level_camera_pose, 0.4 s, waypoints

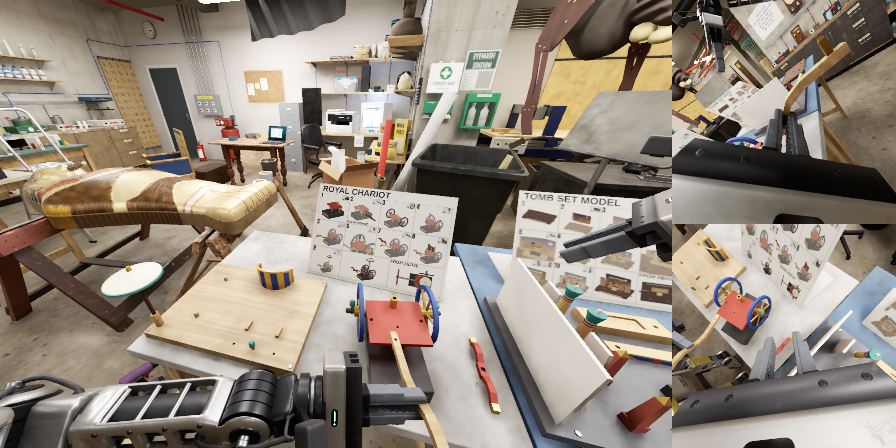R 369 203 283, -40 79 47, 75 0 66, 24. L 103 349 143, 100 5 3, -2 79 -61, 7. Base. Camera 489, 0 49 87, 100 0 0
R592551321460579547575500566024 L526587286600505503498579439007 B500500500

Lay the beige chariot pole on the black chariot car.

L528599281600501497497582442000
